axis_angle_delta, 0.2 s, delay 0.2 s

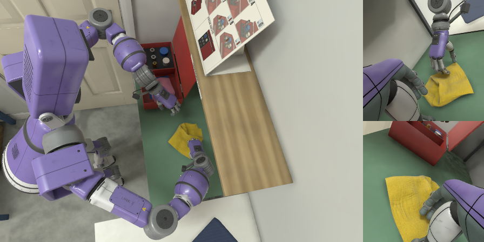R 517 -232 26, 1 3 -100, 34 94 3, 43, tips 15 18 125, 21 76 125, 4 76 125, -12 76 122. L 471 -30 160, 5 -7 -100, -63 77 -9, 40, tips 15 -20 125, 21 -74 125, 4 -74 125, -13 -75 122. Base. Camera 259 -389 1113, 24 28 -93, 89 -43 11

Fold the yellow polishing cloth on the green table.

right position: 0.0 0.0 -0.6; thumb: 0.0 0.0 0.0; index: 0.0 0.0 0.0; middle: 0.0 0.0 0.0; ring: 0.0 0.0 0.0
left position: 0.0 0.0 0.0; gripper: 4.0; thumb: 0.0 0.1 0.0; index: 0.0 0.0 0.0; middle: 0.0 0.0 0.0; ring: 0.0 0.0 0.0
base: 0.0 0.0 0.0
